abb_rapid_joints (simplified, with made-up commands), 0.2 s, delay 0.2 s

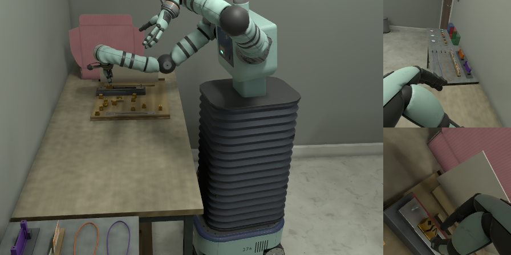R joints 56 3 26 61 5 -144 130, 558 -350 73, -16 2 -99, -14 -99 0, 9, tips 13 24 104, 13 53 106, 6 38 52. L joints 122 77 -78 123 129 -137 -131, 485 235 458, 76 -17 -63, -2 -97 24, 81, tips 13 10 103, 18 -89 104, 3 -89 105. Torso joints 240. Base. Camera 718 1663 860, -24 -85 -46, -96 26 2
T_ROB_R: MoveAbsJ [56.5,3.3,25.5,61.2,5.3,-143.5,130.1], v10, fine, tool0;
T_ROB_R: g_MoveTo 8.9;
T_ROB_R: Set_thumb [12.5,23.9,104.2];
T_ROB_R: Set_index [12.9,52.9,106.0];
T_ROB_R: Set_middle [5.6,37.9,52.5];
T_ROB_L: MoveAbsJ [122.5,76.5,-77.9,123.3,129.0,-137.3,-131.4], v10, fine, tool0;
T_ROB_L: g_MoveTo 80.6;
T_ROB_L: Set_thumb [12.7,10.3,103.3];
T_ROB_L: Set_index [17.8,-89.0,104.3];
T_ROB_L: Set_middle [3.4,-89.5,105.3];
Set_torso [240.2];
Set_base [0.0,0.0,0.0];

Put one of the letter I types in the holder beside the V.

T_ROB_R: MoveAbsJ [31.9,4.4,3.1,99.2,8.3,-122.4,130.1], v800, fine, tool0;
T_ROB_R: g_MoveTo 10.0;
T_ROB_R: Set_thumb [12.6,23.2,104.2];
T_ROB_R: Set_index [12.4,55.9,105.0];
T_ROB_R: Set_middle [5.6,36.4,60.7];
T_ROB_L: MoveAbsJ [122.5,76.4,-77.9,123.2,129.0,-137.4,-131.5], v10, fine, tool0;
